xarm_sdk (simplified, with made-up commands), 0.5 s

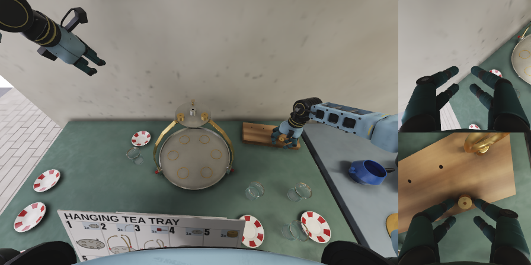R 529 -392 45, 0 0 -100, -49 -87 0, 34, tips 19 -25 131, 19 25 131, -19 25 131, -19 -25 131. L 579 326 409, 64 0 -77, -54 -71 -45, 21, tips 19 18 131, 19 -18 131, -19 -18 131, -19 18 131. Base. Head 0 52. Camera 129 0 635, 61 0 -79, 0 -100 0
right.set_servo_cartesian([528.8, -392.5, 45.4, -179.9, 0.1, -29.7])
right.set_gripper_position(259)
right.move_thumb(18.9, -25.4, 130.9)
right.move_index(18.6, 24.9, 131.0)
right.move_middle(-18.6, 24.9, 131.1)
right.move_ring(-18.6, -24.9, 131.1)
left.set_servo_cartesian([579.3, 326.1, 409.1, -149.4, -26.8, -52.5])
left.set_gripper_position(156)
left.move_thumb(19.1, 18.5, 131.0)
left.move_index(18.6, -18.2, 131.2)
left.move_middle(-18.6, -18.3, 130.6)
left.move_ring(-18.6, 17.6, 130.8)
base.move(0.0, 0.0, 0.0)
head.move(0.0, 52.1)

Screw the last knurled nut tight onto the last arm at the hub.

right.set_servo_cartesian([528.8, -392.4, 45.5, -179.9, 0.1, -29.7])
right.set_gripper_position(46)
right.move_thumb(18.9, -15.7, 131.0)
right.move_index(18.6, 15.8, 131.0)
right.move_middle(-18.6, 15.7, 131.1)
right.move_ring(-18.6, -15.8, 131.1)
left.set_servo_cartesian([579.2, 326.1, 409.1, -149.4, -26.9, -52.5])
left.set_gripper_position(157)
left.move_thumb(19.1, 18.6, 131.1)
left.move_index(18.6, -18.9, 131.3)
left.move_middle(-18.6, -18.9, 130.6)
left.move_ring(-18.6, 17.6, 130.9)
